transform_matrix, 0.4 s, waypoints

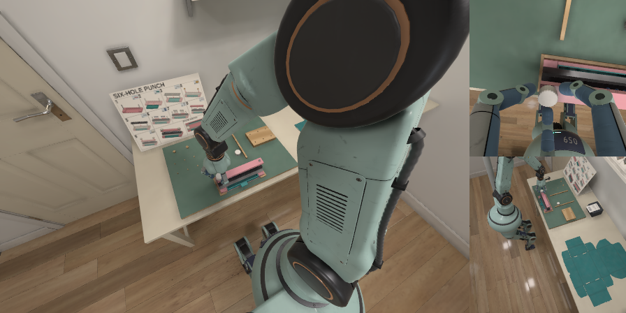R 331 107 899, 0 0 -100, -39 -92 0, 39, tips 0 -28 146, 24 13 146, -24 14 146. Base. Head -26 56. Camera 39 179 1469, 51 -25 -83, -44 -90 0
matrix: 0.922 -0.387 0.002 0.331 -0.387 -0.922 0.004 0.107 0.001 -0.005 -1.000 0.899; gripper: 0.039; thumb: 0.000 -0.028 0.146; index: 0.024 0.013 0.146; middle: -0.024 0.014 0.146
base: 0.000 0.000 0.000
head: -0.453 0.974

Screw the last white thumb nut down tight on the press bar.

matrix: 0.996 -0.093 0.003 0.346 -0.093 -0.996 0.006 0.089 0.002 -0.006 -1.000 0.926; gripper: 0.040; index: 0.025 0.013 0.147
